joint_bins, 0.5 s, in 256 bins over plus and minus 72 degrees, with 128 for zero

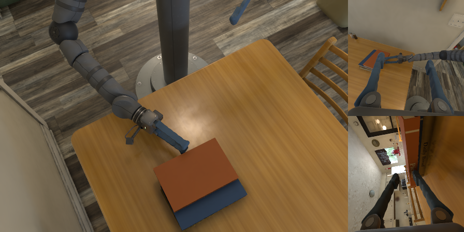R joints 30 37 -54 79 6 14 124, 682 -129 837, 76 64 -8, -6 -5 -100, 41. L joints 51 43 -30 140 -127 78 -6, 429 26 1182, 40 -83 -40, -90 -43 0, 124. Camera 994 -210 1806, -40 7 -91, 24 97 -3

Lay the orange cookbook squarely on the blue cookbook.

134 125 124 120 128 131 129 84 128 128 128 128 128 128 128 255
